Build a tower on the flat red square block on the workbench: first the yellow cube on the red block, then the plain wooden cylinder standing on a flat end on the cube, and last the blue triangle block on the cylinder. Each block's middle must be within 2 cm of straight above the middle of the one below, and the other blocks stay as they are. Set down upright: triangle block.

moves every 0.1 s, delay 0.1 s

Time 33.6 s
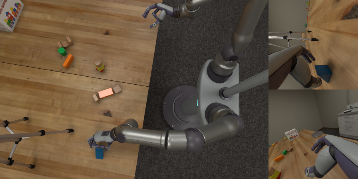C576 R519713406427558463453497588061t517512637i526590638m505590638r489530588 L450748230474572435596508472063t517487637i526409638m506407638r489470588

L499522486t500499500i500503500m500502500
L499517490i500501500
L499513493t500495499i500503500m500503499r500500499
L500507496t500499500i500502500m500502500r500499500
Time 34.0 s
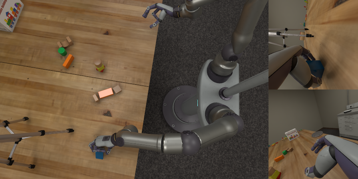C576 R519713405427558463453497588061t517512637i526590638m506590638r489530588 L450757224474572436595508471060t517486637i526411638m505409638r489470588

L500502499t500498500
Lt500492500i500505500m500505500r500501498
Lt500486498i499508499m500508498r500502495
Lm500507499
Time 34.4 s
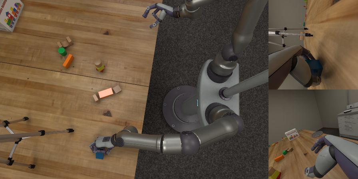C576 R519713405427558463453497588061t517512637i526590638m505590638r489530588 L450758223474572436595509471050t517480637i526414638m506414637r489470586

Lt500489498i499508499m500507499r500501495
L500498500t501489498i499508499m500507499r500501495
L499488500t501488498i499509499m500507499r500501495
L498476502500500501500t501487498r500501495
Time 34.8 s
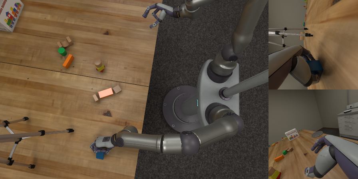C576 R519713405427558463453497588061t517512637i526590638m505590638r489530588 L450757223474572436595508471041t517476636i525419637m505419637r489472580

L493467510500503504500t501486497m500506499r500501495
L488463518500506507500m500506499r500501495
L484464527500509509500i499508499r500500495
L483468534500512510500
